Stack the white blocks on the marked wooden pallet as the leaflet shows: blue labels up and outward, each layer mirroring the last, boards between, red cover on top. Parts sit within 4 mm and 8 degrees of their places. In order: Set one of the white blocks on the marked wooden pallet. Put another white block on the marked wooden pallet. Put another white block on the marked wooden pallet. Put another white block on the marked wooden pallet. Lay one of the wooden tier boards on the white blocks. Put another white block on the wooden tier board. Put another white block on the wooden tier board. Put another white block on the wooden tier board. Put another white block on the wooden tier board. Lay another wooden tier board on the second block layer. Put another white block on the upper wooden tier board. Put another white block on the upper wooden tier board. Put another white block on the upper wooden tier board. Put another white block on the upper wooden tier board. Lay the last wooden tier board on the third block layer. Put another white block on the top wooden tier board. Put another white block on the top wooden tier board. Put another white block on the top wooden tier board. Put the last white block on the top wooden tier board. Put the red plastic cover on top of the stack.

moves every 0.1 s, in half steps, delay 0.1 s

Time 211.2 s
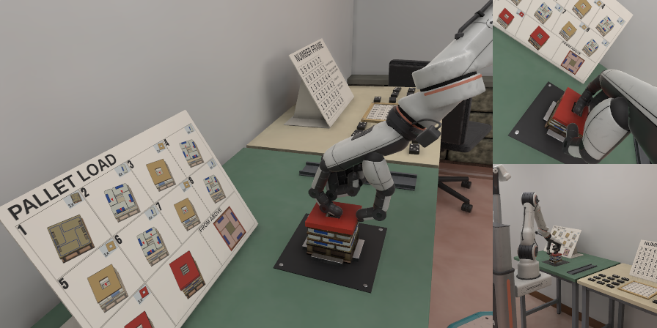C525 R539602399497600495410499543014t524540655i525588657m509564589r486560580l469559572e652474409

R504460501t500493500i499510499m500499508r500496504l501496504
R508448501t500496499m500499508r500498508l501498507
R523432502503500499500t500499500m500500509l501499504
R537422502504500495500m500499508r500499505l501500503
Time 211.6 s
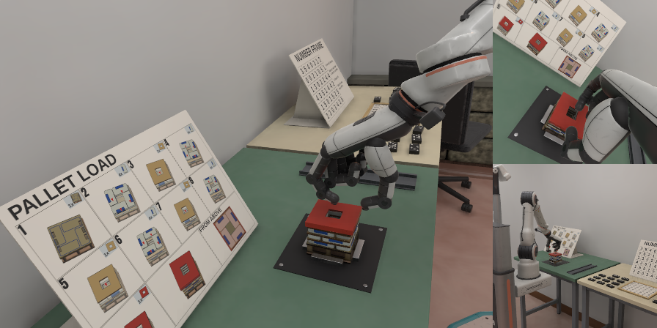C525 R540593399497600496410499544024t524535655i524597656m509563596r486557586l469556578e661473411

R542430502504500495500m500499507r500500503l500500502
R535452502506500496500r500500503l500500502
R525478502m500500502r500500503l500500502
R515496501r500500503l501500502
